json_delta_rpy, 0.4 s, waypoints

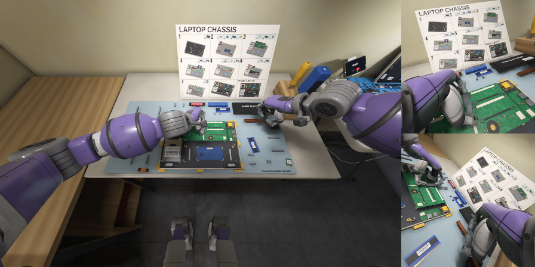R 470 -250 83, 0 0 -100, 87 49 0, 5, tips 17 33 106, 18 62 108, 7 43 74, -10 40 66. L 480 -15 26, 2 -41 -91, -100 0 -2, 17, tips 18 -25 107, 18 -69 108, 6 -45 63, -10 -43 56. Base. Head 0 60. Camera 161 0 511, 50 0 -87, 0 -100 0

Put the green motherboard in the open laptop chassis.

{"right": {"position": {"x": -0.3, "y": 0.1, "z": 0.2}, "thumb": {"thumb_x": 0.0, "thumb_y": 0.2, "thumb_z": 0.5}, "index": {"index_x": 0.0, "index_y": -0.2, "index_z": -0.1}, "middle": {"middle_x": 0.0, "middle_y": 0.0, "middle_z": -0.2}, "ring": {"ring_x": 0.0, "ring_y": 0.0, "ring_z": 0.1}}, "left": {"position": {"x": 1.0, "y": 1.0, "z": -4.7}, "rotation": {"roll": -0.4, "pitch": 0.0, "yaw": -0.9}, "grip": 0.02, "thumb": {"thumb_x": 1.6, "thumb_y": -20.6, "thumb_z": -9.4}, "index": {"index_x": 3.0, "index_y": 18.6, "index_z": -9.4}, "middle": {"middle_x": 0.1, "middle_y": 0.7, "middle_z": -0.4}, "ring": {"ring_x": 0.0, "ring_y": 0.0, "ring_z": -0.1}}, "base": {"forward": 0.5, "left": -0.3, "turn_left": 0.0}, "head": {"pan": -0.9, "tilt": -0.6}}
